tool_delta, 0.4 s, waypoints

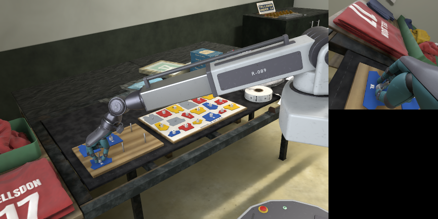R -305 632 898, 0 100 0, -97 0 -24, 9, tips 15 35 122, 24 61 122, 6 58 123, -9 31 78, -19 32 70. Base. Camera 662, -4 44 90, 100 8 0

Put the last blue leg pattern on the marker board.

R500500500500500500491t501507498i500500500m500497499r500499496l502499496 B500500500
